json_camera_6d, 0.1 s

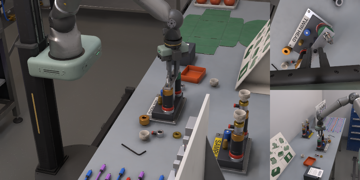R 148 -65 1764, 4 87 50, 94 -21 29, 18. Base. Camera 999, -4 -86 -50
{"arm": {"position": [0.148, -0.065, 1.764], "rotation": [-0.351, -0.456, 0.818, 0.936, -0.208, 0.286], "gripper": 0.018}, "base": [0.000, 0.000, 0.000]}

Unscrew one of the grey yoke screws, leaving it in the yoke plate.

{"arm": {"position": [0.149, -0.066, 1.764], "rotation": [0.138, -0.499, 0.855, 0.990, 0.036, -0.139], "gripper": 0.018}, "base": [0.000, 0.000, 0.000]}
